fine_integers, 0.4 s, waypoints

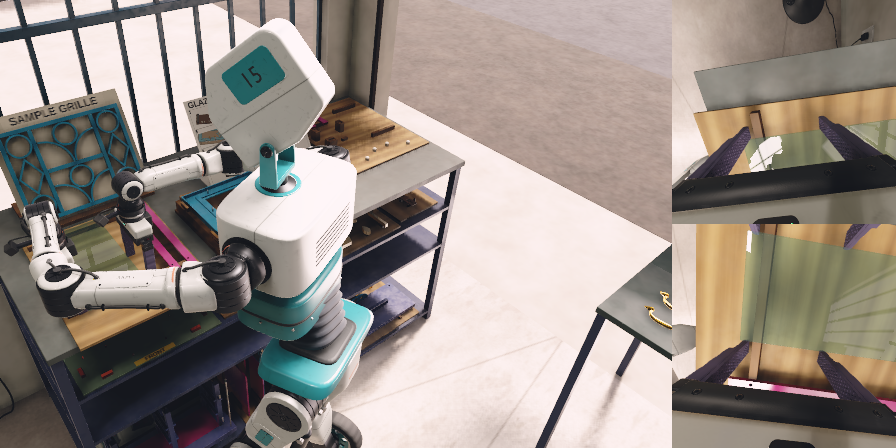R 491 40 34, 2 3 -100, 91 -42 0, 127. L 571 210 36, -1 -4 -100, 91 -42 1, 127. Base. Camera -466 898 1123, 32 -72 -61, -90 -43 4
49109,3988,3431,-26309,-16781,-504,12685,57116,21036,3580,26263,16745,-451,12699,0,0,0

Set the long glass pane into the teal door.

49256,4378,7575,-26009,-16784,-1177,12713,56153,18594,7610,26281,16247,-1081,12679,2,0,-3
